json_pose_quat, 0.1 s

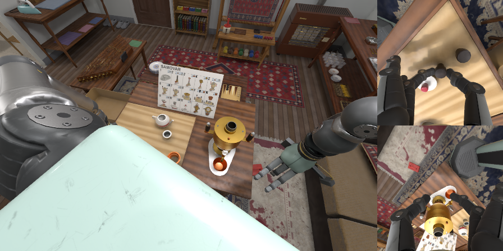R 423 -139 341, -1 0 -100, -94 35 1, 40, tips 0 -30 145, 23 103 129, 0 28 147, -23 102 129. L 200 655 40, 1 -1 -100, 43 90 0, 19, tips 0 20 144, 23 -84 143, 0 -17 146, -23 -79 145. Base. Head 35 58. Camera 107 39 874, 43 30 -85, 57 -82 0
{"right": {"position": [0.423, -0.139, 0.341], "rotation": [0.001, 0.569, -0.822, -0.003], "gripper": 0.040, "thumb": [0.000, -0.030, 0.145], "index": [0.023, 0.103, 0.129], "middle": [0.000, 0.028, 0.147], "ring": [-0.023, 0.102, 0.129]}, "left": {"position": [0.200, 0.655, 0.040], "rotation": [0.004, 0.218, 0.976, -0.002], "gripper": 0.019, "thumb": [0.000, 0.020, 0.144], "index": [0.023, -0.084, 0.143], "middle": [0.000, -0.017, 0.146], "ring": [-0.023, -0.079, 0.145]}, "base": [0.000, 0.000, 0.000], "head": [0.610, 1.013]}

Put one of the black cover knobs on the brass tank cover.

{"right": {"gripper": 0.041, "index": [0.023, 0.102, 0.129], "middle": [0.000, 0.028, 0.146]}, "left": {"position": [0.200, 0.655, 0.039], "gripper": 0.005, "thumb": [0.000, 0.008, 0.140], "index": [0.023, -0.082, 0.144], "middle": [0.000, 0.002, 0.139], "ring": [-0.023, -0.078, 0.145]}}
